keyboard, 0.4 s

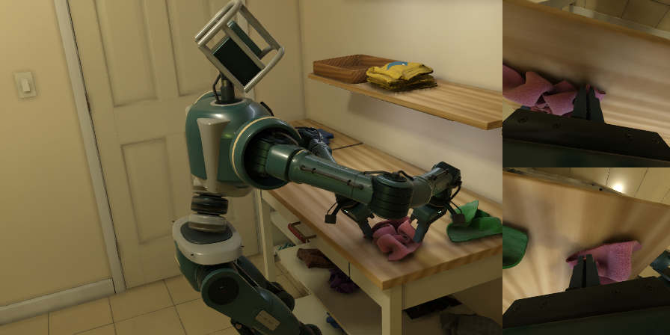R 399 709 1299, -23 94 25, -74 -1 -68, 3. L 276 726 1380, 40 90 15, -34 0 94, 3. Base. Camera 1524, -3 33 94, 100 9 0

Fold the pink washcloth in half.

R> r3 s1 x2 L> r3 w2 e1 x1
